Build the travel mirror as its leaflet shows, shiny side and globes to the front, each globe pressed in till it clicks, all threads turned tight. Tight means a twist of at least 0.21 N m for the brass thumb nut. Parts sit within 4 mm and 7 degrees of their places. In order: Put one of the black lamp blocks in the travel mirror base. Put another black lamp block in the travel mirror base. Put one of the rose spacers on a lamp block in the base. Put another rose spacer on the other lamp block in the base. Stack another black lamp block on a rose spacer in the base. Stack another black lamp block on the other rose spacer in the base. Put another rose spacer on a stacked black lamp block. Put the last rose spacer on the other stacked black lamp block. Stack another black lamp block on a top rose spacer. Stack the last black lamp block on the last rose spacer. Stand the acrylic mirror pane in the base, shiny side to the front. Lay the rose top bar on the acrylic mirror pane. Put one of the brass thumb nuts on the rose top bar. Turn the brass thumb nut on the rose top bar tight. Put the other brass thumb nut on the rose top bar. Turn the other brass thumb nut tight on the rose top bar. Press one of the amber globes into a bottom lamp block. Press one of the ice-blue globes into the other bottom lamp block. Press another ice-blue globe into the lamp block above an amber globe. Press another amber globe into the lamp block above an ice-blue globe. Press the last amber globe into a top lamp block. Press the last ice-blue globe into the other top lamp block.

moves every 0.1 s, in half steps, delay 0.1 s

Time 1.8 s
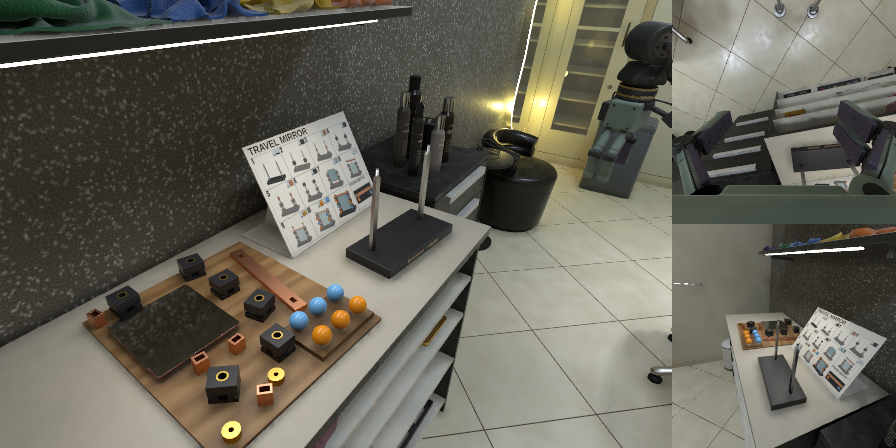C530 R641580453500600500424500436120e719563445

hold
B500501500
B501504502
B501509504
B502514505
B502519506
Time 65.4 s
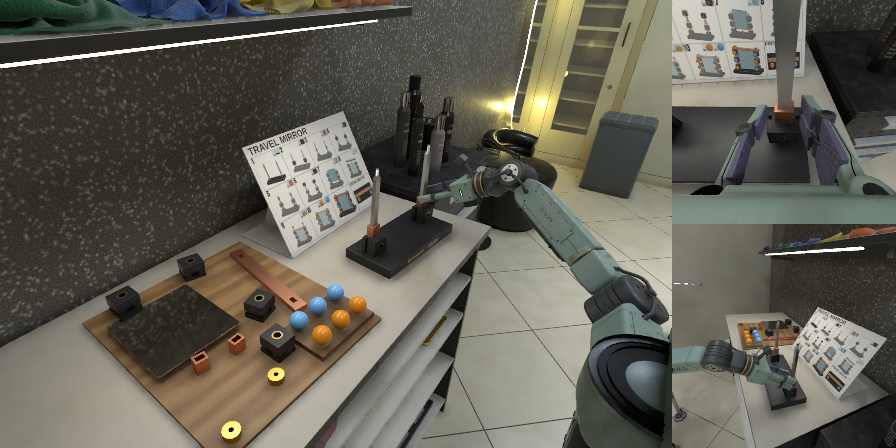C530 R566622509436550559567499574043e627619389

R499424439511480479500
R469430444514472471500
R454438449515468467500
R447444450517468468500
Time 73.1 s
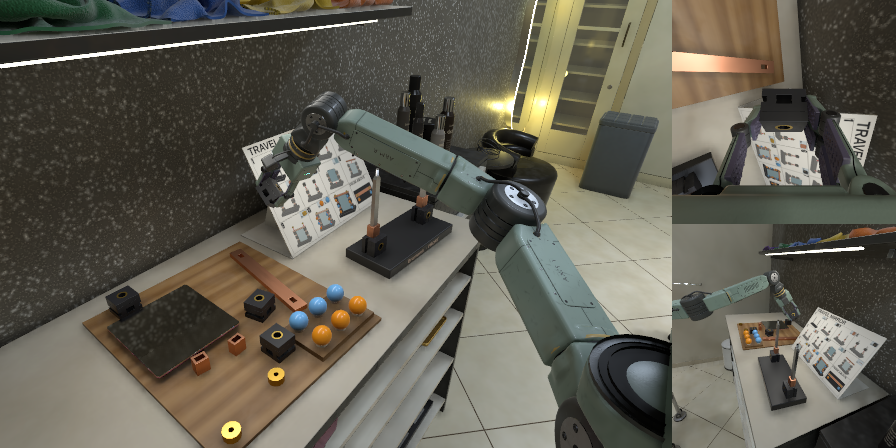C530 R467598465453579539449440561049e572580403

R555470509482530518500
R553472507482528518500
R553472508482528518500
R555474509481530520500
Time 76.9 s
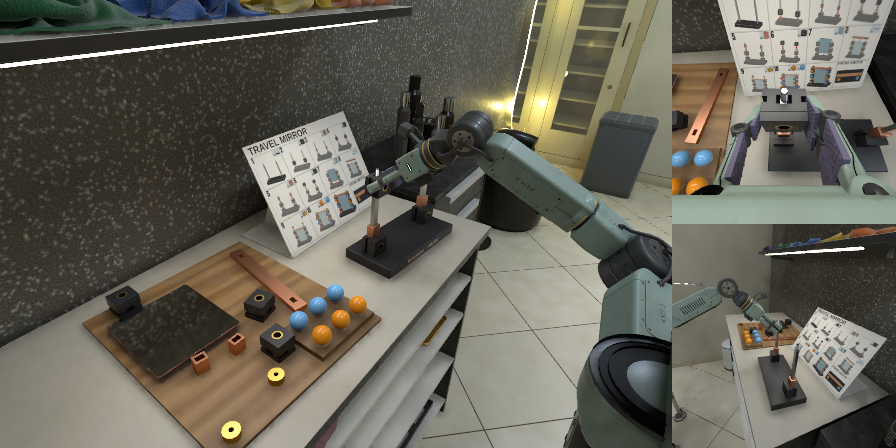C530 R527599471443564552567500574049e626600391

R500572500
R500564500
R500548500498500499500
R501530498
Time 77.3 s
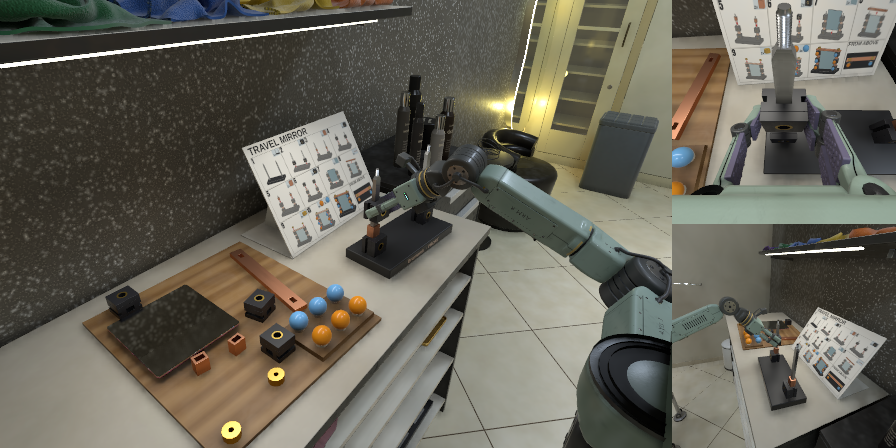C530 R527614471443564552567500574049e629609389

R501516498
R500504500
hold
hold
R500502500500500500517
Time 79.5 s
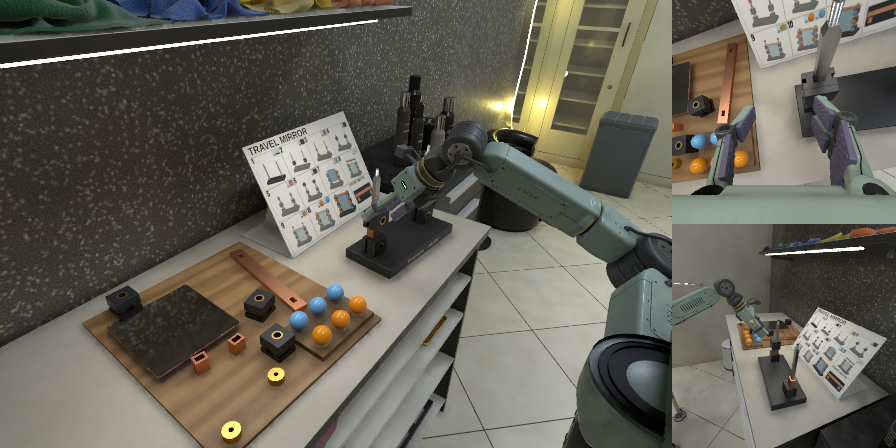C530 R524606452450578538576518562072e627596390

R455500447471522491500
R453502446474524489500
R453502446477526488500
R453504446477526487500
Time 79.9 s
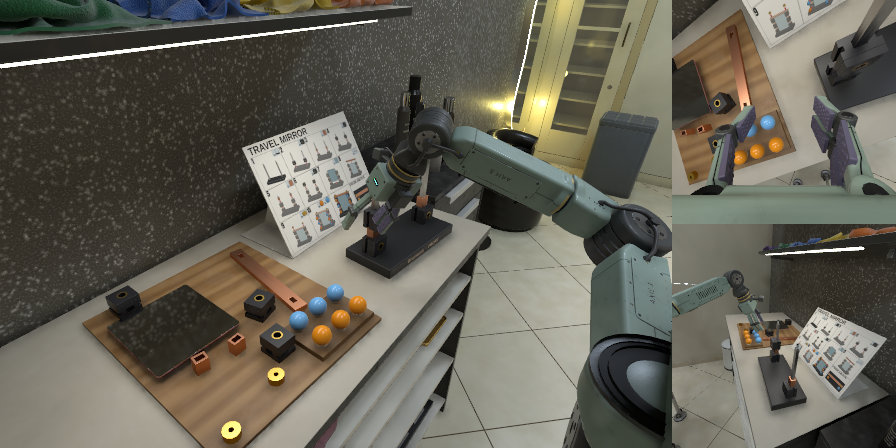C530 R514605440462588527587525543072e616585395

R453506446480528485500
R453508446484530485500
R453510444487530484500
R452510444489532485500
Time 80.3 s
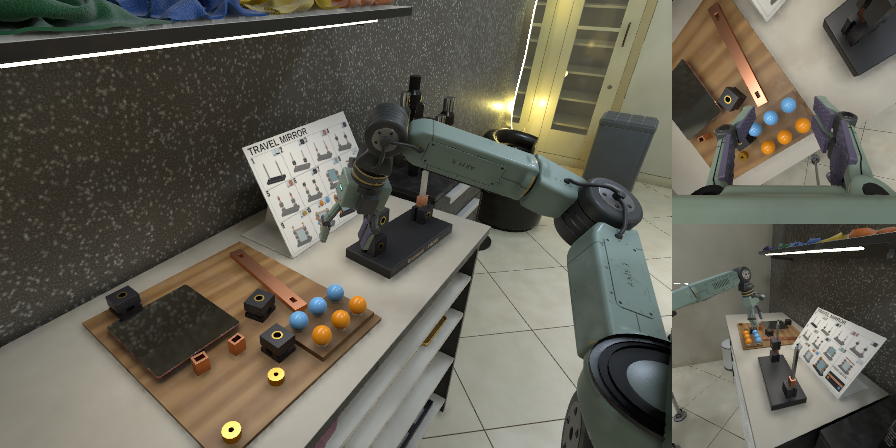C530 R504607428477595520596519519072e602576398

R452512444493532484500
R452516444498532484500
R450518443500534485500
R449518445502534486500e414480493
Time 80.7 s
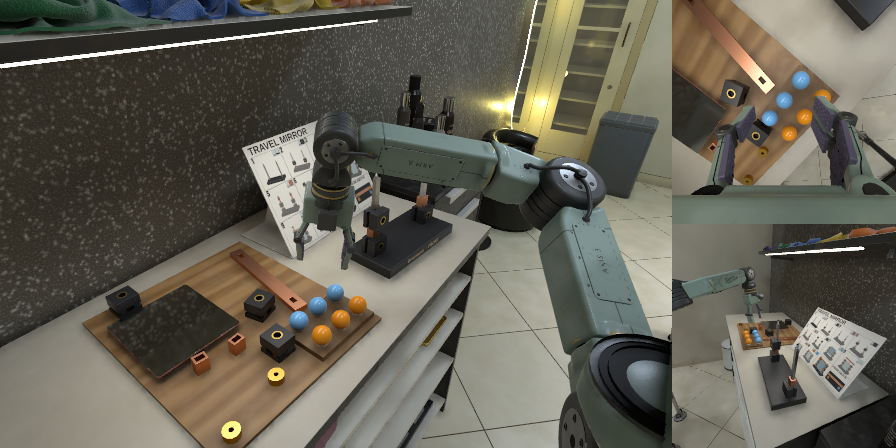C530 R493609416493598519600508494072e585568398

R453520446505534487500e415486491
R451522446507534488500
R453522446511534489500
R453524446513532490500
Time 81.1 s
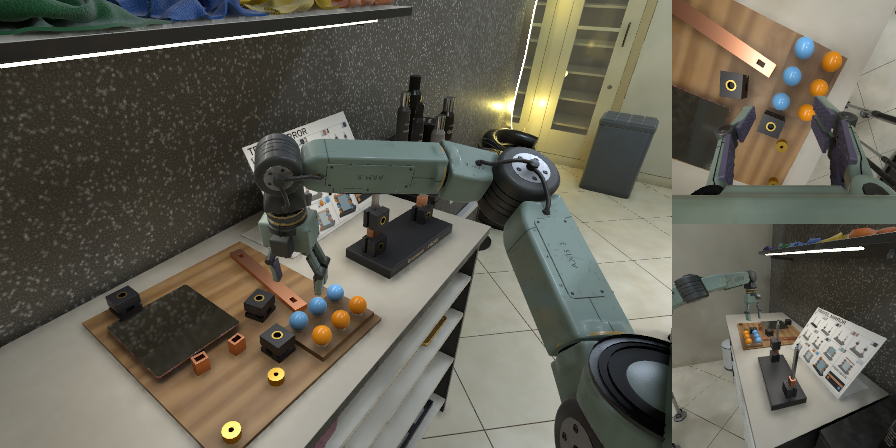C530 R483613405507597521596499472072e566564396

R452526448516532492500
R455530452517532494500
R465544460517528496500
R478554474514522497500
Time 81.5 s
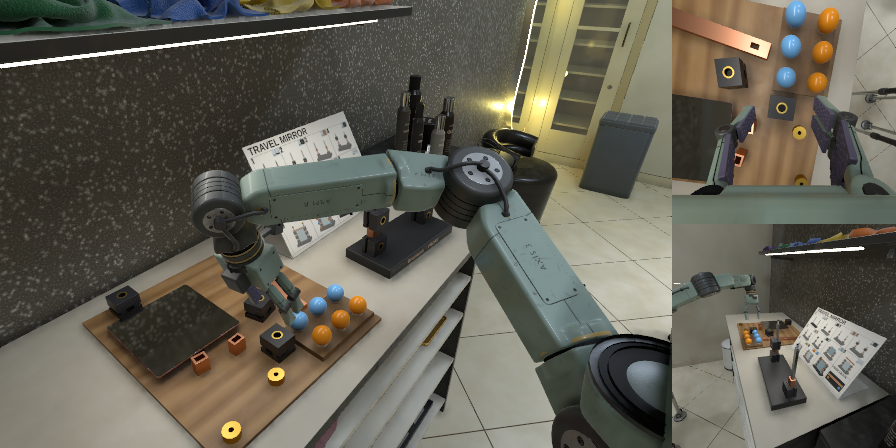C530 R471620392522593529584497445072e547562391

R491550490507514499500
R500534504
R504518506500500500500
R503508503
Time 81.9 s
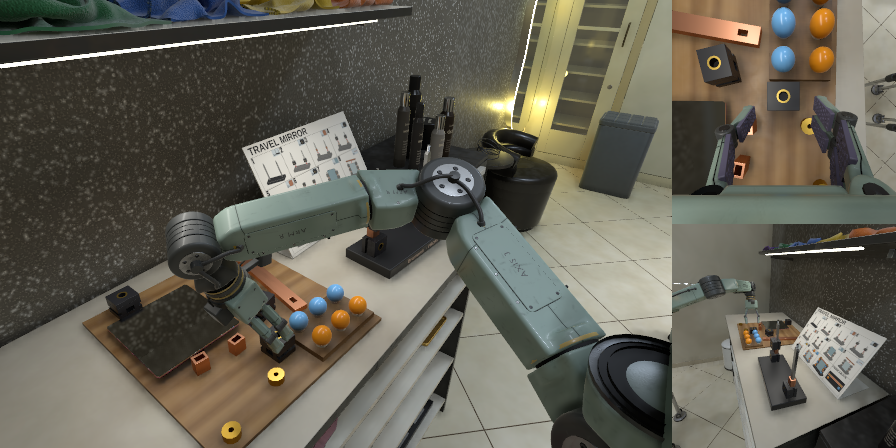C530 R469630389527591532577500436072e540566389

hold
hold
hold
R504514506
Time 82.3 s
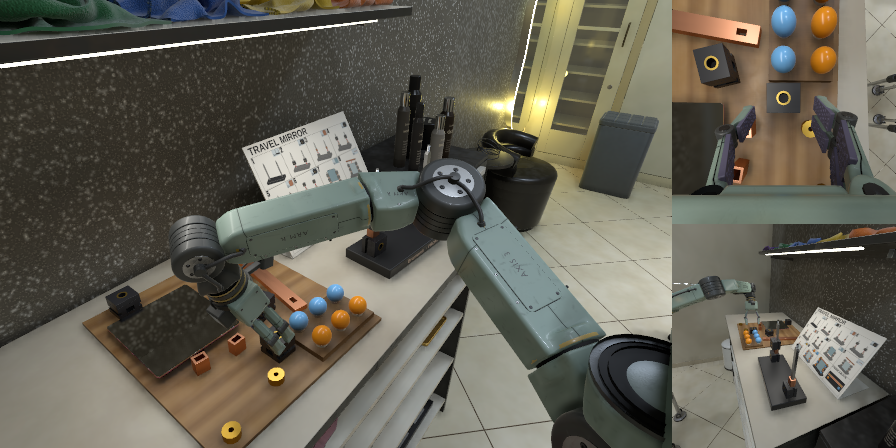C530 R469631390527591532577500437072e540566390

R509530510
R512540513502500501500
R512538513
R510534513
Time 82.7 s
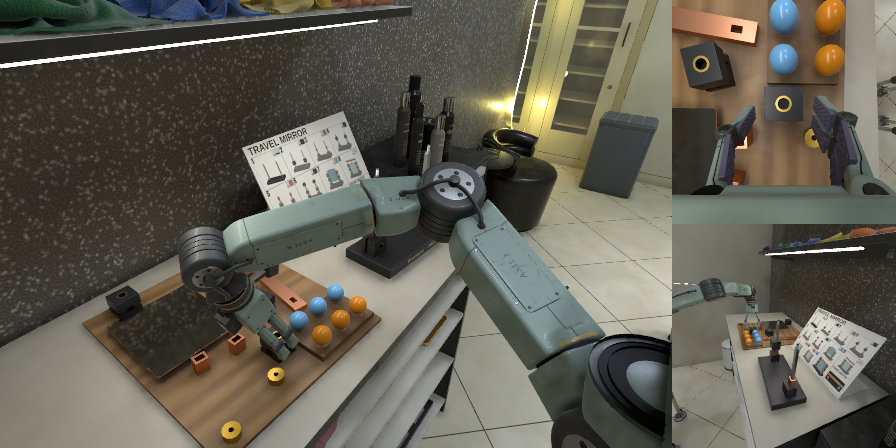C530 R471637392527590533577501437072e542568391

R507526509500498500465
R504516506
R503506503500500500500
hold
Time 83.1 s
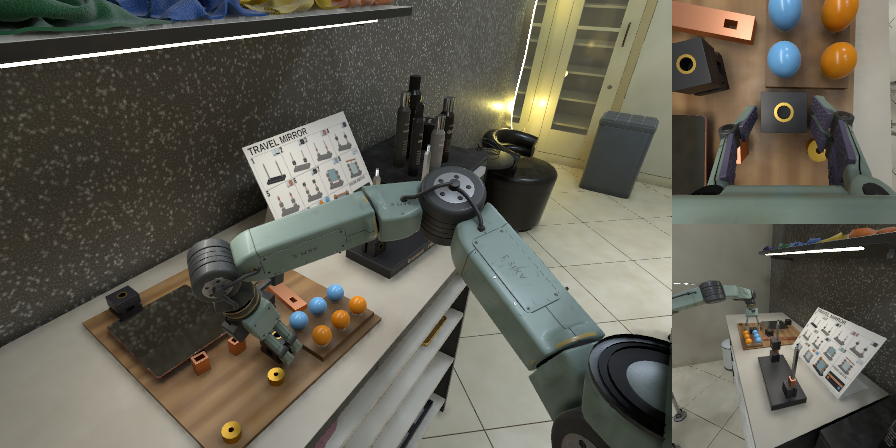C530 R472642394526590534578501437064e543570393

hold
hold
hold
hold
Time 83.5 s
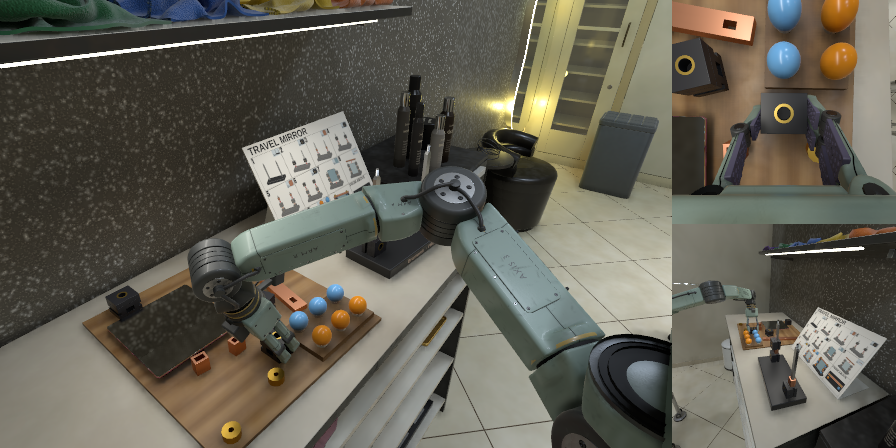C530 R473642394526590533578501437049e543571393

hold
R500478500
R502452501
R514434503498502504500
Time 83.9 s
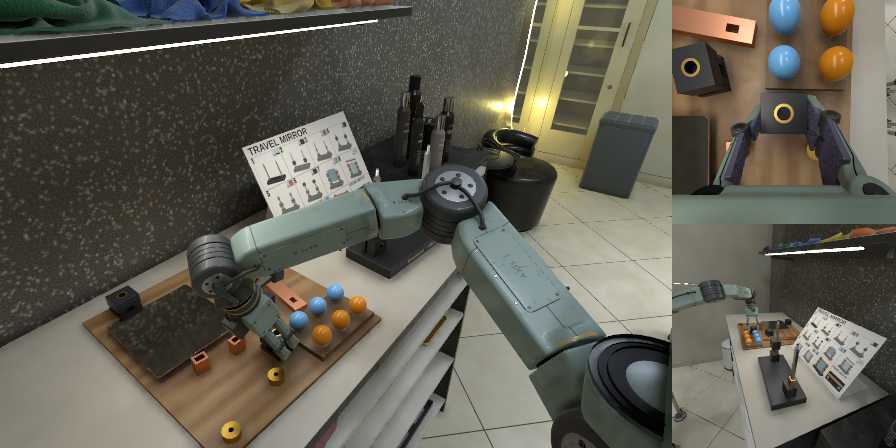C530 R473639394526590533578501437049e543570393

R527426507495506507500
R553426517493510512500e580468511
R575436524491514518500e609480518
R581444535489518521500e622508528
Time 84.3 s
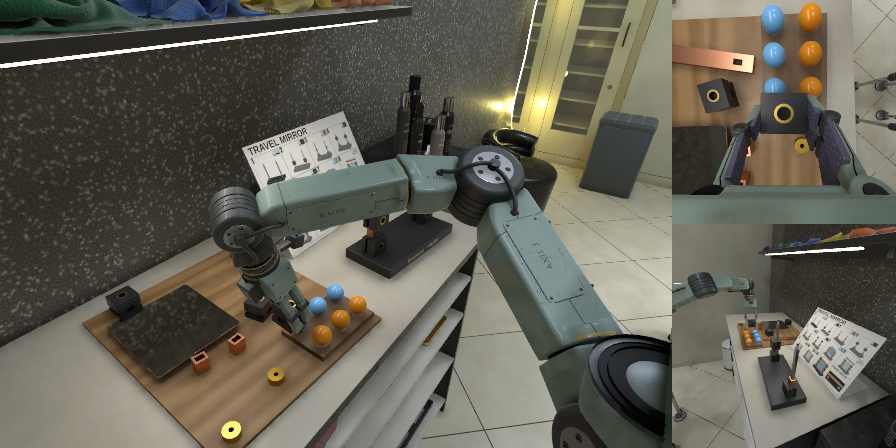C530 R481623396521594529574504433049e554562393

R578448547488520523500e622520524
R576452559489522528500e623518511
R571456563489522528500e618518501
R565460568489522528500
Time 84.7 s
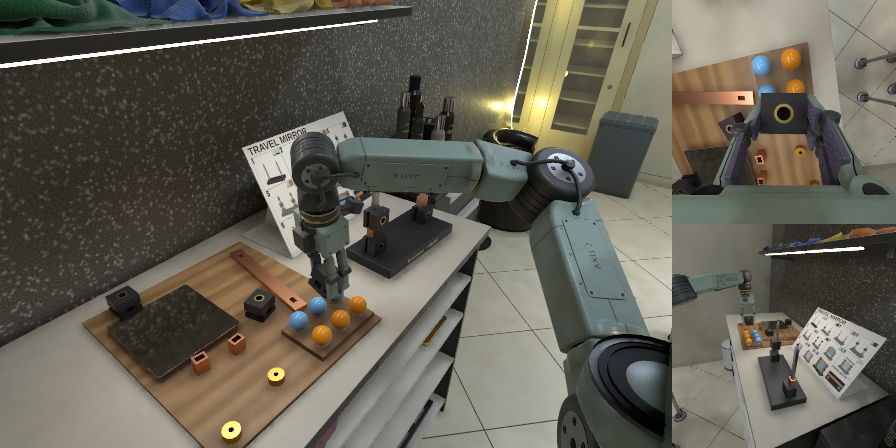C530 R498612407505598519561512422049e581564397

R562462570491522529500
R561464572492524529500
R559464573492524529500
R554466574493522527500
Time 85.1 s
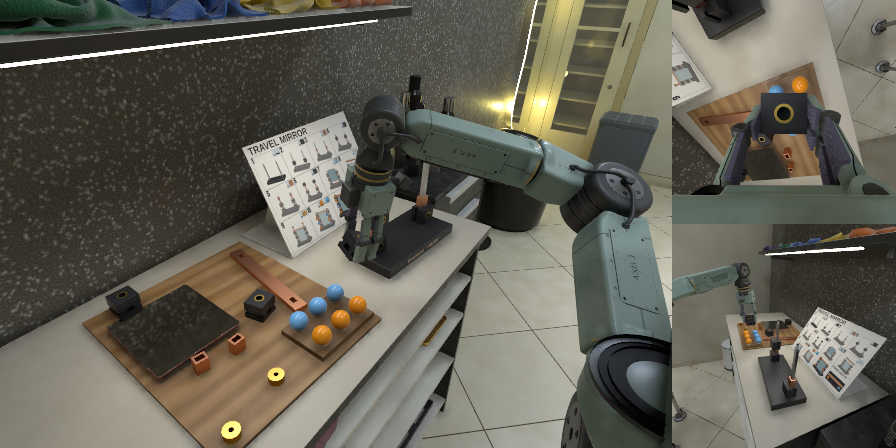C530 R512604423485598512543518412049e603569395

R554468576495524528500
R552470573495524528500
R552470573495524528500
R550472574497526529500
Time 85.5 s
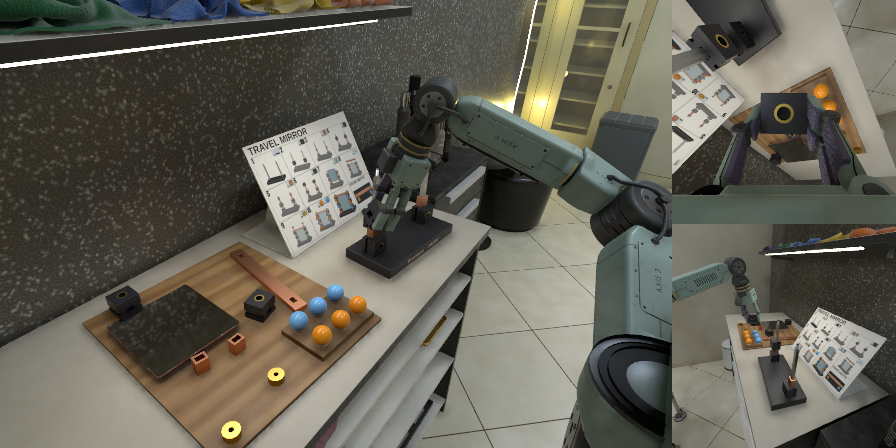C530 R524596439466593512523520405049e616575392

R549472576498526527500
R549472576498526527500
R547472575500526528500
R548472578500526528500
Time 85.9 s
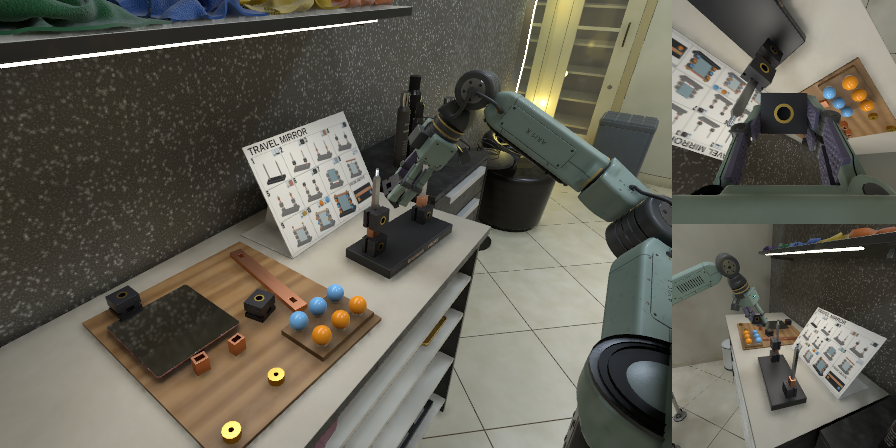C530 R535590456450585518499520402049e623580390

R548472578500526528500
R545474576501526529500
R546474577501528529500
R546476579502528527500
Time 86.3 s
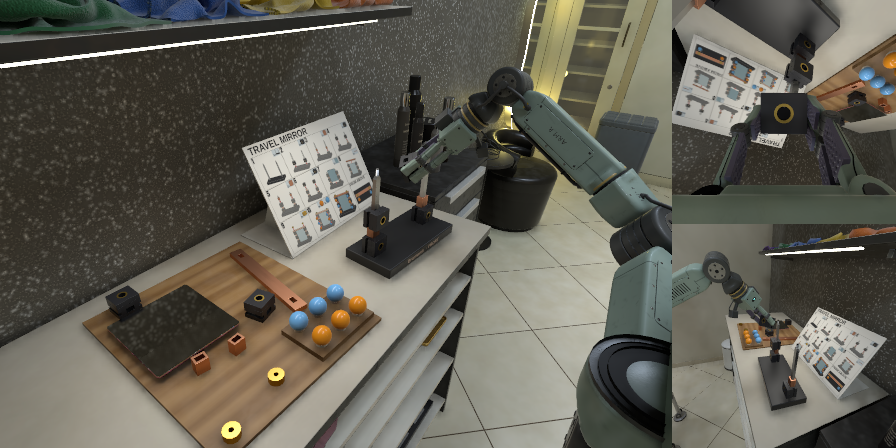C530 R545584473438573529476517404049e626585390

R546474579502528527500
R542474577502528527500
R544476578502528527500
R544478578505528526500
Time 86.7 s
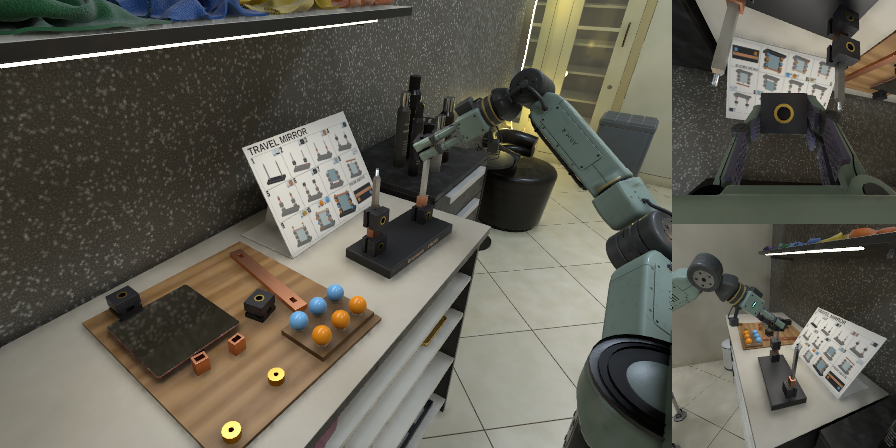C530 R555579490431559542454510412049e625587390

R541480579505530526500
R534490576504528523500
R524504568503522519500
R510518549504514512500
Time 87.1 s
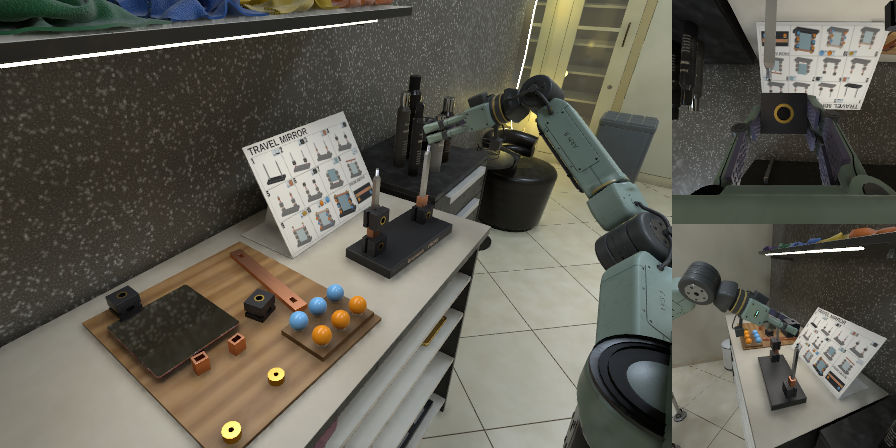C530 R564576507432546557436502423049e622589392

R496526526502506505500
R493518508
R496506500
hold
